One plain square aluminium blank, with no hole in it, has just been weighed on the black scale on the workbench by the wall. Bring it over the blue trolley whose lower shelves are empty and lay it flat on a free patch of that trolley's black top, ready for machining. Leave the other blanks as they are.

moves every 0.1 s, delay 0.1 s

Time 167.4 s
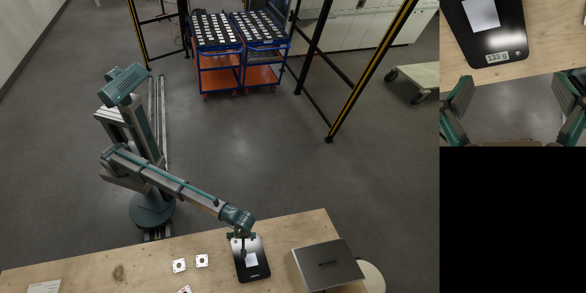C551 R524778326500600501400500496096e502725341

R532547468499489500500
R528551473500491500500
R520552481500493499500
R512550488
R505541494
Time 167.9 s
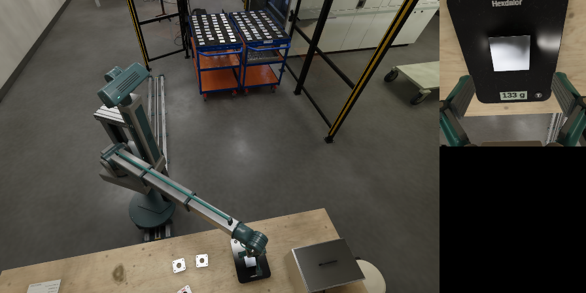C551 R536800314500600500402500482096e516744328

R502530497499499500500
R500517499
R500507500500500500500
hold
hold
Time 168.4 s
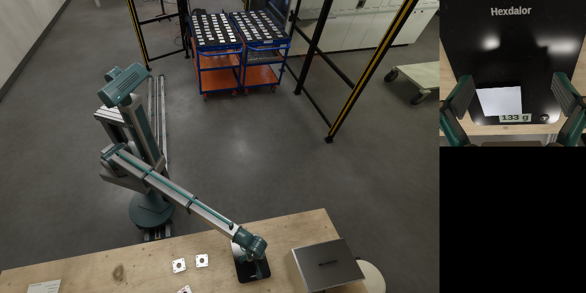C551 R537810312500600500402500481096e517755327

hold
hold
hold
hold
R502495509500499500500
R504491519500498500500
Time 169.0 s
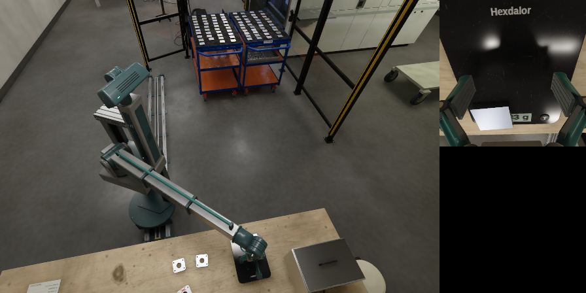C551 R537810312500600500402500481096e517755326

R507491533500497500500
R509496542500496500500
R510500547500495500500
R509501544500496500500
R507504534500497500500
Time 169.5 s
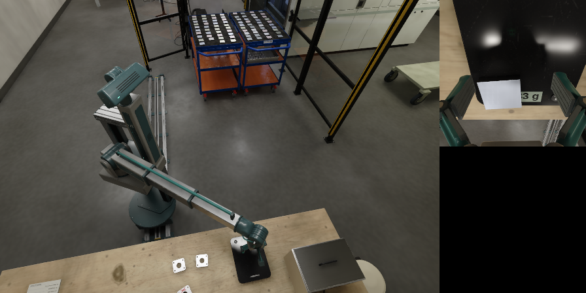C551 R540808327500600500403500476096e519753339

R505508522500498500500
R503508511
hold
hold
hold
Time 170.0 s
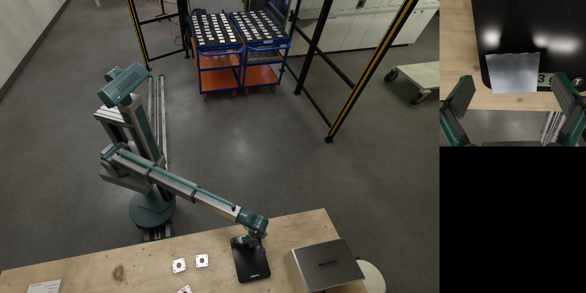C551 R542810337500600500404500473096e521755349

hold
hold
R500500499
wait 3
R500502499500500500480
R500503499500500500460
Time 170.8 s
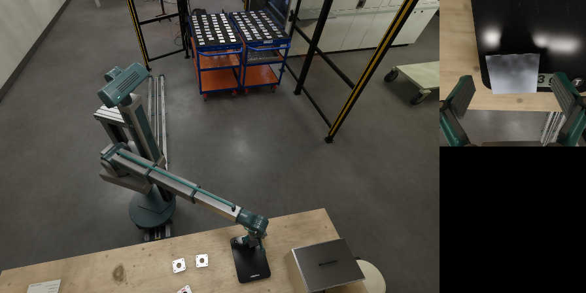C551 R542810336500600500404500473096e521755348

R500503499500500500460
R500502500500500500460
R500501500500500500460
R500500500500500500460
R500500500500500500490
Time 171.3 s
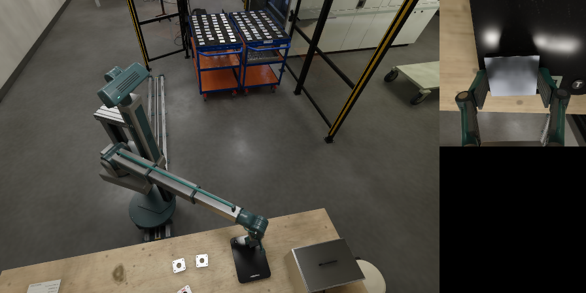C551 R542811336500600500404500473062e521756348

R500498500500500500490
R500485500500499500490
R500470501500498500500
R499460505500492500500
R499460509500485500500
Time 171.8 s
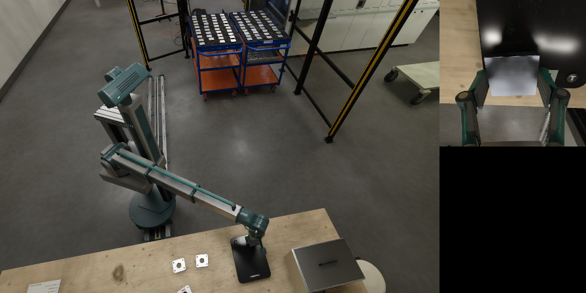C551 R542805336500600500404500471062e521752348

R500468512500480500500
R500474513500478500500
R500480512500479500500
R500484511500482500500
R500489507500488500500
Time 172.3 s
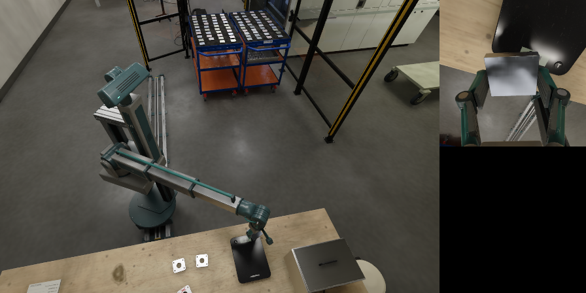C551 R542792341500600500417500444062e520740352

hold
hold
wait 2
B499500501
B497498502
B494496503
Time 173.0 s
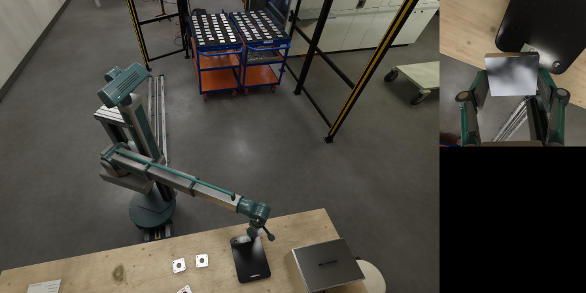C551 R542790343500600500422500437062e521737354

B491495505
B488494507
B485492508
B483490509
B481489511
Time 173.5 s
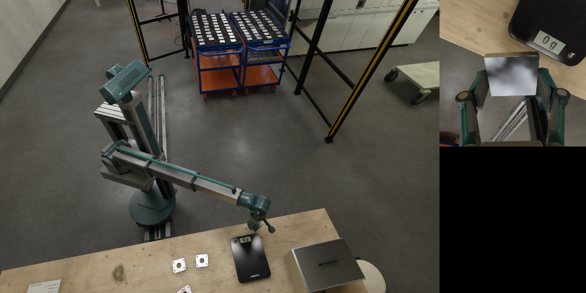C551 R544790353500600500423500436062e522737364

B478488513
B475487514
R500499501 B472486515
B469485516
B466484518
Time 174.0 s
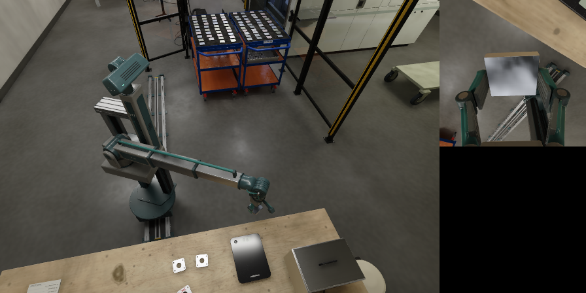C551 R546790377500600500426500432062e524737387

B464483519
B461482520
B458482521
B455482523
B453481524
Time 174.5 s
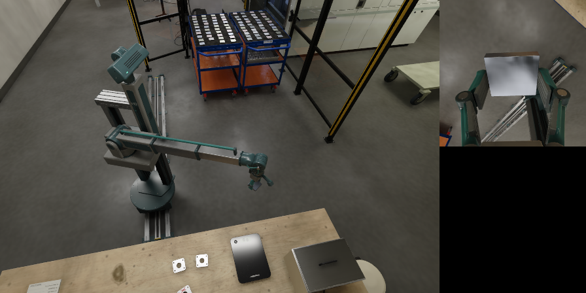C551 R550790415500600500432500427062e526737423

B450481525
B447481526
B444481526
B441482527
B439483528
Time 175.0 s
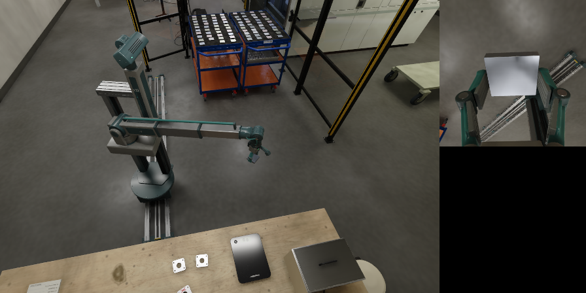C551 R552790466500600500439500421062e528737472

B437483529
B435484530
B433485531
B431486531
B429488531
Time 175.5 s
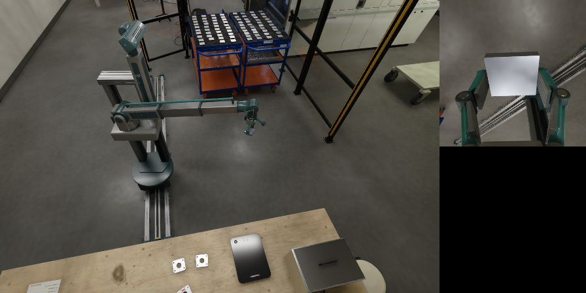C551 R551790527500600500448500415062e527737530

B427489531
B426491532
B425493533
B425494533
B424496533
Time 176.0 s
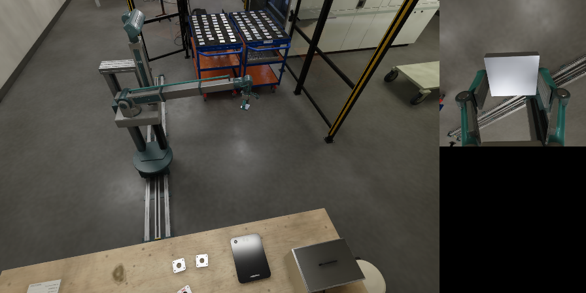C551 R547790595500600500459500409062e523737595

B423498533
B423500533
B423502533
B424504533
B425506532
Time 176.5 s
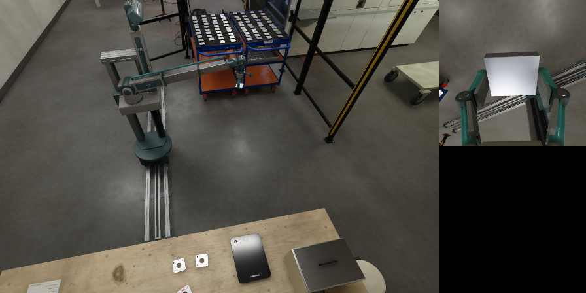C551 R539790666500600500470500404062e515737663

B425507532
B426509532
B428511532
B430512531
B432514530
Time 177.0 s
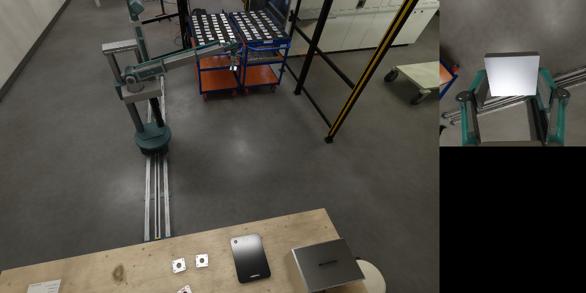C551 R528790735500600500482500402062e504737729

B433515530
B435516530
B438517529
B441518528
B443519527
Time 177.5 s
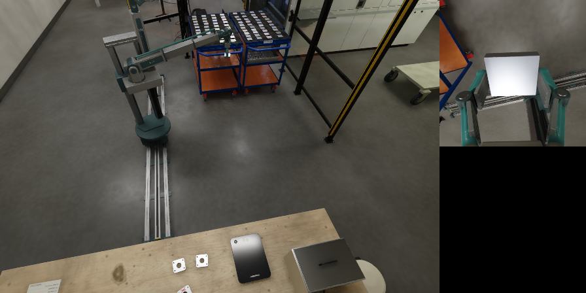C551 R515790797500600500494500400062e491737788

B445519526
B448519525
B451519524
B454519523
B457519522
